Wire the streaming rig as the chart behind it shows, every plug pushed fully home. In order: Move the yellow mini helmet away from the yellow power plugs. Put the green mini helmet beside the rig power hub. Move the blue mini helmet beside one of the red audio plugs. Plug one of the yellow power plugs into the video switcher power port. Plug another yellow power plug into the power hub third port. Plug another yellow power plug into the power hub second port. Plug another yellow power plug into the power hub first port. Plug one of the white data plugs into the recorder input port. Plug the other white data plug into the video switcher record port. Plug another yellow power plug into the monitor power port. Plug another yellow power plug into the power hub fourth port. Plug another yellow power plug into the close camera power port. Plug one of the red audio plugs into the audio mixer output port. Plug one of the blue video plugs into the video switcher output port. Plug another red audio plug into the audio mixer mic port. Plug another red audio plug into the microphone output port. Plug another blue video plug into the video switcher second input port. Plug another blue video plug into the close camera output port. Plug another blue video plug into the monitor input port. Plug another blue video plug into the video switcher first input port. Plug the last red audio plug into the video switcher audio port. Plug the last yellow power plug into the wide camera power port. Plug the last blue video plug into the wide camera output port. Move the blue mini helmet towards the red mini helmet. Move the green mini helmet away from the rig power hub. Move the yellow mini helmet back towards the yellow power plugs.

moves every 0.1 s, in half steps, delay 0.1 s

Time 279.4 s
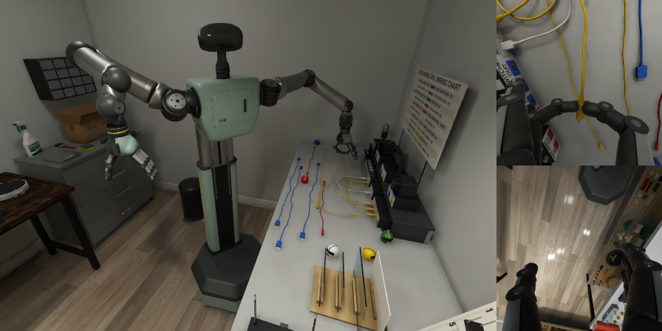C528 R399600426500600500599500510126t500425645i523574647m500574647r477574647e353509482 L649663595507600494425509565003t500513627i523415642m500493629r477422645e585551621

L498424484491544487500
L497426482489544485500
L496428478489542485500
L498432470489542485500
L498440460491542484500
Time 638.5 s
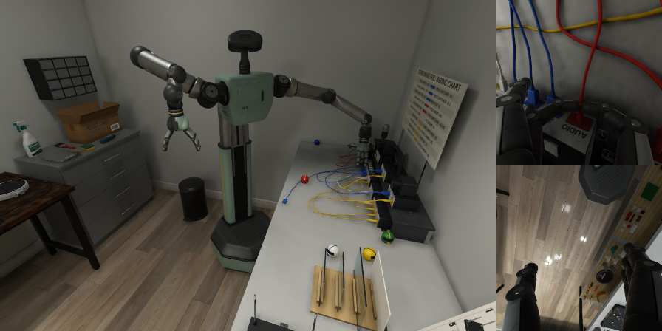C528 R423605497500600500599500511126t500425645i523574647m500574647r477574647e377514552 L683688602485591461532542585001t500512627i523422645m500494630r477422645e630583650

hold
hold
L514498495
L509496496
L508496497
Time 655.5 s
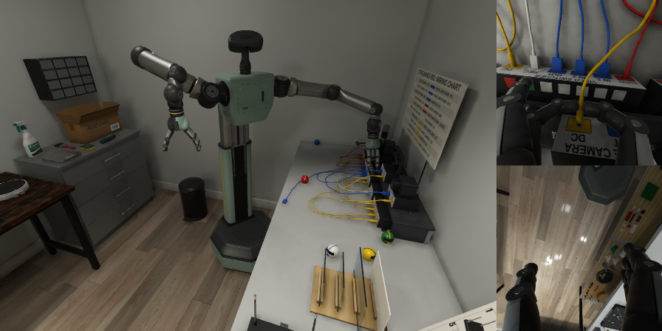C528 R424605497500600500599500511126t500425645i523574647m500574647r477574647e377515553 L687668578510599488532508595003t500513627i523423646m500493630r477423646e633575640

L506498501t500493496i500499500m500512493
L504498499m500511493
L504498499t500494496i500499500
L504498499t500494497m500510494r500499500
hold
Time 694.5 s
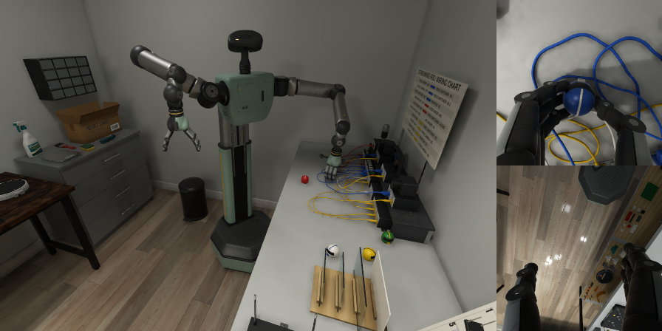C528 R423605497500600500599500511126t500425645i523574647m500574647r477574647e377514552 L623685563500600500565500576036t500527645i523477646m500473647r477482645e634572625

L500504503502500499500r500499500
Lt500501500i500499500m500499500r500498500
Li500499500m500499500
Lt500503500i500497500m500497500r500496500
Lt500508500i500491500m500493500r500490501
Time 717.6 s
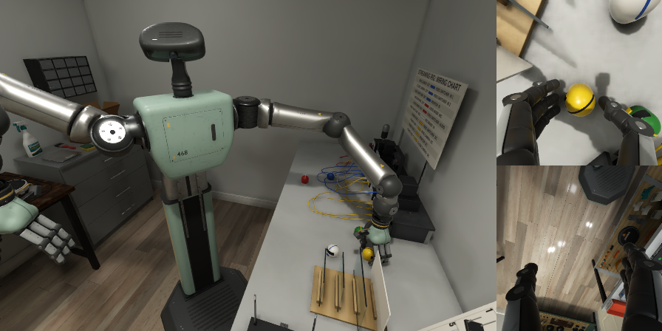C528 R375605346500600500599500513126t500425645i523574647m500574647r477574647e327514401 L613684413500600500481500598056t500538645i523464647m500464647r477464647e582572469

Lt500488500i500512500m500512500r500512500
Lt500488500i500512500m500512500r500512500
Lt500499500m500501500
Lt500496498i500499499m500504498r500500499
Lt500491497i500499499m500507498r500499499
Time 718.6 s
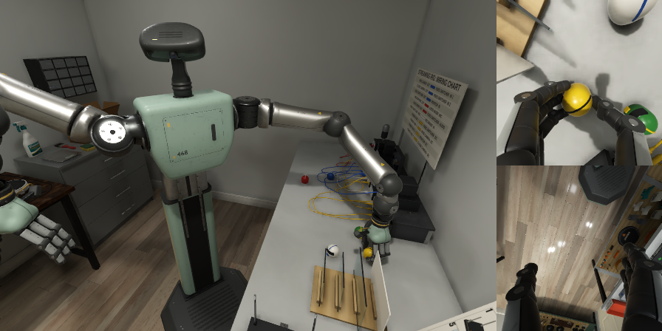C528 R375605346500600500599500513126t500425645i523574647m500574647r477574647e327514401 L613682413500600500481500598038t500526644i523479645m500470647r477481645e583572469

L500456503m500515497
L498478501
hold
hold
hold
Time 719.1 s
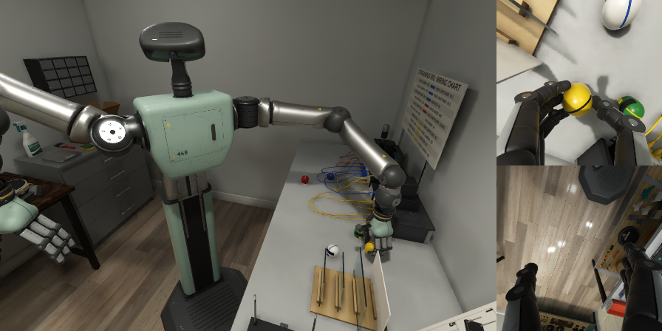C528 R375605346500600500599500513126t500425645i523574647m500574647r477574647e327514401 L613675413500600500481500598038t500526644i523479645m500470647r477482645e583568472

hold
L497472510
L497444517
L498424521
L495414528
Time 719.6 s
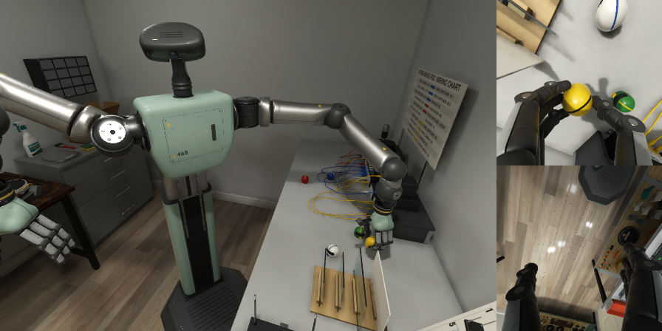C528 R375605346500600500599500513126t500425645i523574647m500574647r477574647e327514401 L613668415500600500481500598038t500526644i523479645m500470647r477482645e584565475

Re502500496 L496414542498500501500e501462556
L495422558
L494440578494500499500
L494460591492500499500
L494480601490500497500
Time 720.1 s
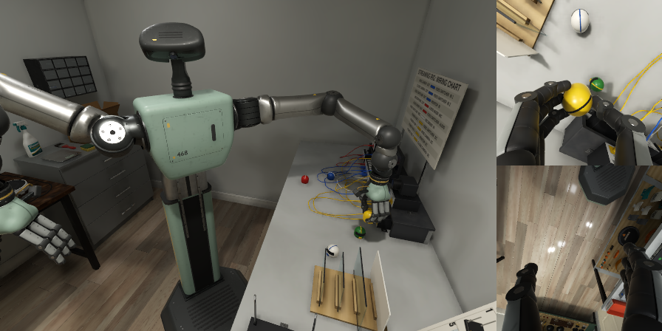C528 R375605346500600500599500513126t500425645i523574647m500574647r477574647e327514401 L613648431501600497481504598038t500526644i523479645m500470647r477482645e583558495

L493494603490502497500
L493500603489502498500
L492500602488502497500
L491504600497502500500
L492510599507502503500
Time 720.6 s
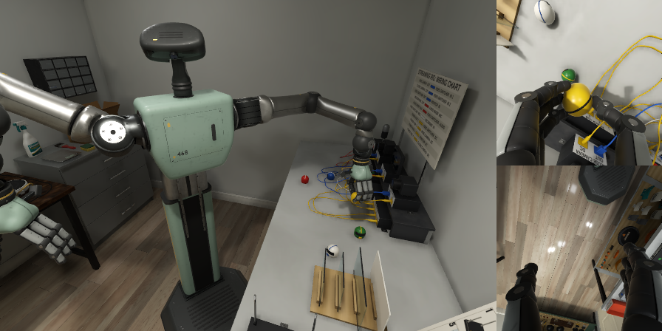C528 R375605346500600500599500513126t500425645i523574647m500574647r477574647e327514401 L612646459504599487482514597038t500526644i523479645m500470647r477482645e572564528

L495526590516502506500
L498542580522502506500
L498556558516500506500
L498562538507500503500
L498554524
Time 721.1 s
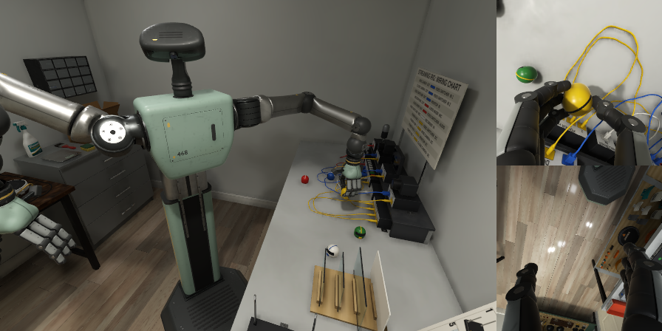C528 R375605346500600500599500513126t500425645i523574647m500574647r477574647e328514401 L611658479500600499483500599038t500526644i523479645m500470647r477482645e567566535

L496540515502500499500
L496520508
hold
L498498501
hold
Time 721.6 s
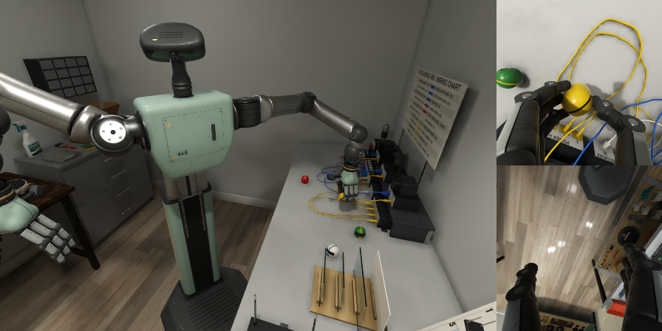C528 R375605346500600500599500513126t500425645i523574647m500574647r477574647e328514401 L611665482500600500483500599038t500526644i523479645m500470647r477482645e567566534

L498502501
L507528503
L514554502
L516566501
L511566502
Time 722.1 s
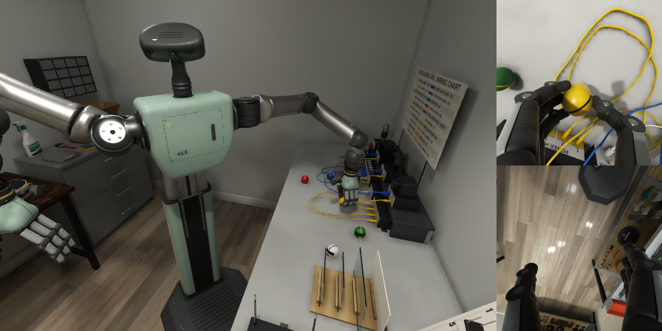C528 R375605346500600500599500513126t500425645i523574647m500574647r477574647e328514401 L613674482499600500483500599038t500526644i523479645m500470647r477482645e569566531

L504554502
L498536501
L497516502499500498500
Lt500488497m500512498
hold
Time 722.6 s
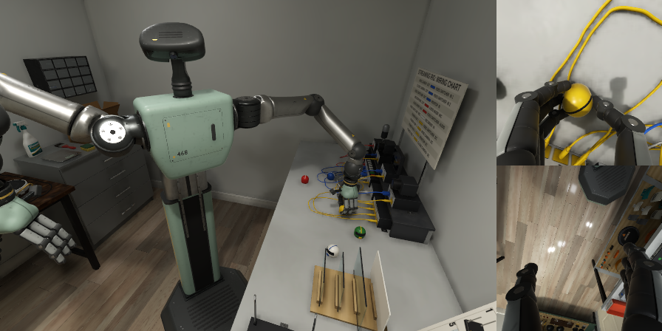C528 R375605346500600500599500513126t500425645i523574647m500574647r477574647e328514401 L614685482500600500483500599037t500526644i523479645m500471647r477482645e573567525

L498502501
hold
Lt500495499i500498501m500507499r500495501
Lt500508501i500488502m500497500r500485502
Lt500516500i500481501m500490499r500479501
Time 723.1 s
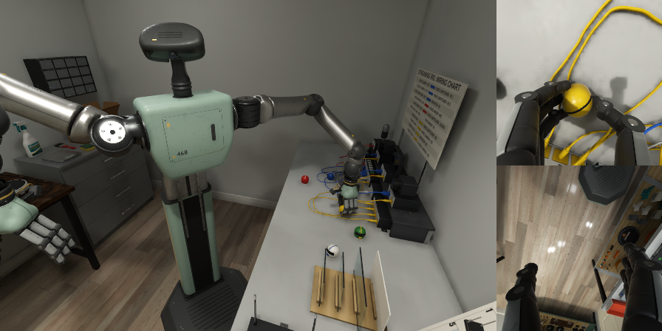C528 R375605346500600500599500513126t500425645i523574647m500574647r477574647e328514400 L614685482500600500483500599038t500526644i523478646m500470647r477480645e573567525

Lt500518500i500483500m500489499r500482500
Lt500513500r500489500
Li500495500
Lt500502500
hold
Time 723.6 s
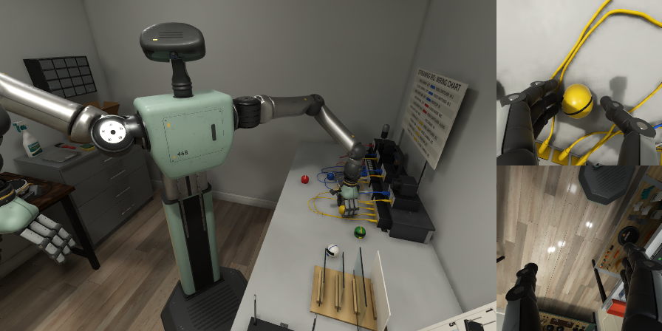C528 R375605346500600500599500513126t500425645i523574647m500574647r477574647e328514401 L614685482500600500483500599066t500542645i523460647m500459646r477460647e573567525

hold
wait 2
L498494501
L497470500
L497440500
L496418501
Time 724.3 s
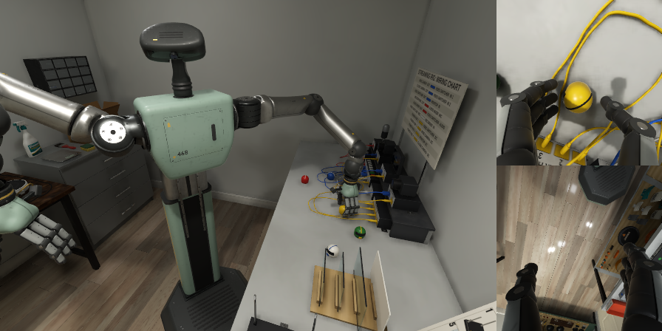C528 R375605346500600500599500513126t500425645i523574647m500574647r477574647e328514401 L614681482500600500483500599066t500543645i523459647m500459646r477460647e573566526

L496404501
L493398500
L488398504
L480418507
Re500502500 L473440510e484488522
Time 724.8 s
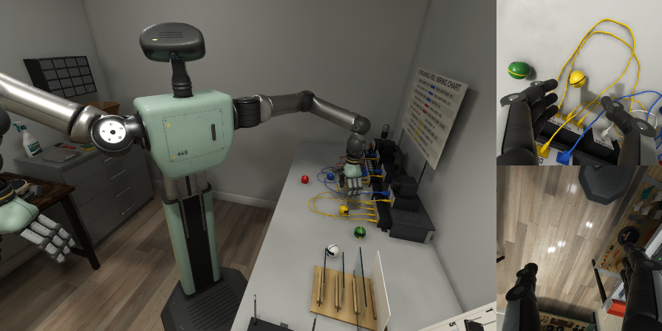C528 R375605346500600500599500513126t500425645i523574647m500574647r477574647e328514401 L613654482501600500483500599066t500543645i523459647m500459646r477460647e566565535

Re502502499 L469448512e482470520
L462448515e479456522
L448446517e469452532
L442450519e465458533
L446460517e467466529
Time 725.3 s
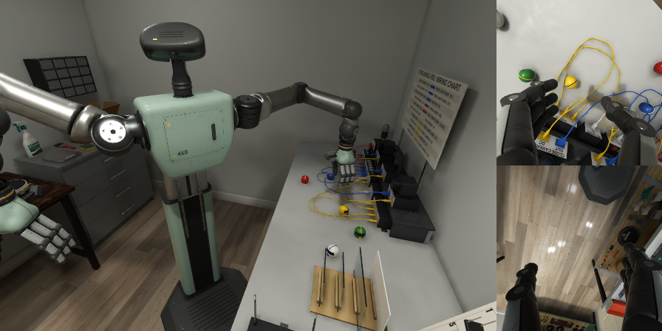C528 R375605346500600500599500513126t500425645i523574647m500574647r477574647e327514400 L602641486500600500483500599066t500543645i523459647m500459646r477460647e560556543

L461472511e475472520
L480488507e487482509
Le498498501
hold
hold
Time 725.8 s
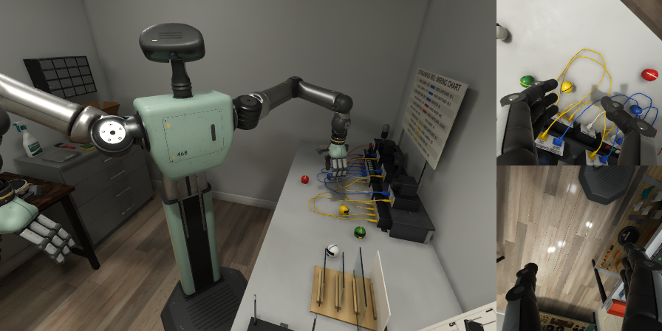C528 R375605346500600500599500513126t500425645i523574647m500574647r477574647e328514401 L595636488500600500483500599066t500543645i523459647m500459646r477460647e554550547

hold
hold
hold
hold
hold
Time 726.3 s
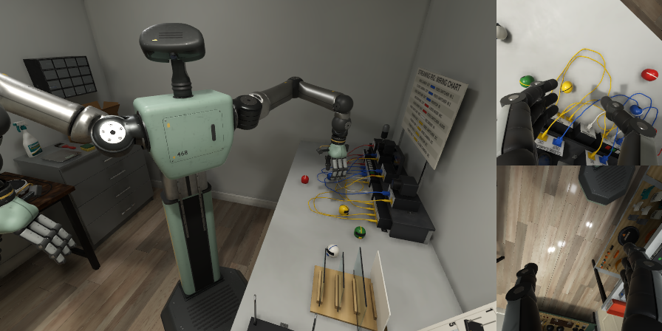C528 R375605346500600500599500513126t500425645i523574647m500574647r477574647e328514401 L595636488500600500483500599066t500543645i523459647m500459646r477460647e555551547

hold
hold
hold
hold
hold
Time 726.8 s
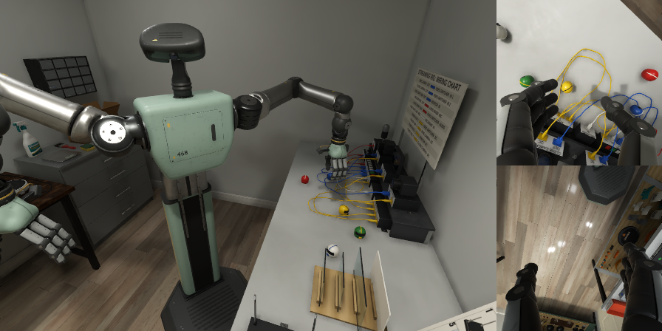C528 R375605346500600500599500513126t500425645i523574647m500574647r477574647e328514401 L595636488500600500483500599066t500543645i523459647m500459646r477460647e555551547

done
